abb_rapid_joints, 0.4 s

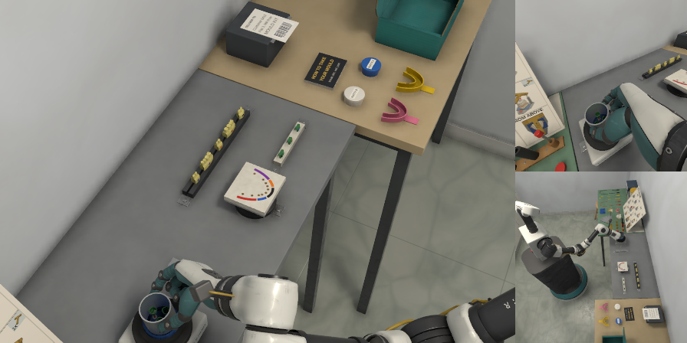R joints 44 -2 83 -34 -75 91, 684 -300 108, 69 11 -71, 16 -99 0, 29, tips 15 17 124, 14 77 125, 7 45 63, -11 42 56, -22 41 51. Torso joints 277. Base. Camera 610 202 1087, -10 -60 -79, -99 16 0
MoveAbsJ [43.8,-2.3,83.5,-33.9,-75.4,91.2], vmax, fine, tool0;
g_MoveTo 28.7;
Set_thumb [14.6,17.1,124.4];
Set_index [14.0,76.8,125.3];
Set_middle [6.6,44.8,62.6];
Set_ring [-10.5,42.1,56.0];
Set_little [-21.8,41.3,51.1];
Set_torso [277.2];
Set_base [0.0,0.0,0.0];

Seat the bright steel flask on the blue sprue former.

MoveAbsJ [42.2,-2.1,84.4,-33.7,-73.1,93.1], vmax, fine, tool0;
g_MoveTo 13.2;
Set_thumb [17.0,44.3,118.2];
Set_index [17.8,49.9,118.4];
Set_middle [6.6,44.8,62.5];
Set_ring [-10.8,42.4,55.6];
Set_little [-21.4,41.2,51.1];
Set_base [0.0,-0.3,0.0];
